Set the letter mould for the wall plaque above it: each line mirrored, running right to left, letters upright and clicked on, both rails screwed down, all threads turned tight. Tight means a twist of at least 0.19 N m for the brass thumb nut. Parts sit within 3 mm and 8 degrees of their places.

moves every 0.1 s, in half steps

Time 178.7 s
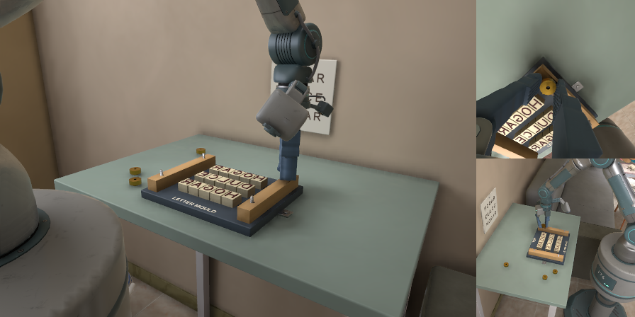C519 R524566413499600492486492401025e476433375

R484498501500624500500
R486498506500624500500
R489498508500624500500
R490498510501624499500
R494498511501624499500
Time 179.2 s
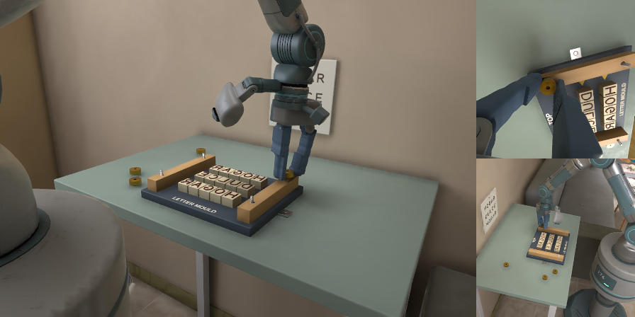C519 R521566415494600497406493466025e476433375

R496498513503624500500
R498498513503624500500
R503498511501624499500
R506498511500624500500
R508498509500624500500
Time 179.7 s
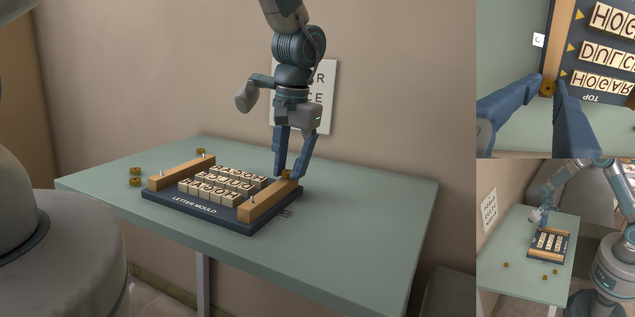C519 R522566419495600504427493568025e476433374

R511498506501624499500
R513498504501624499500
R513498502501624499500
R514498497501624499500
R514498494501624499500
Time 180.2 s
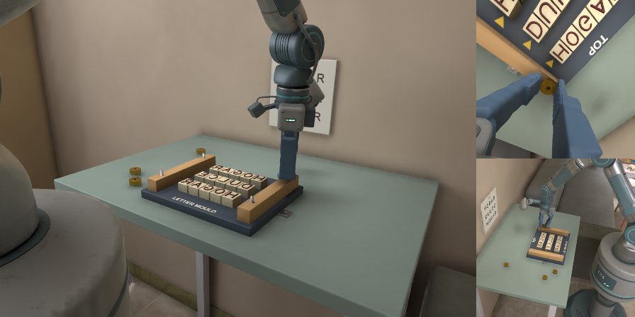C519 R525566420502600507526493596025e476432374

R511498492500624500500
R511498489500624500500
R509498486499624499500
R504498484499624499500
R503498483500624500500
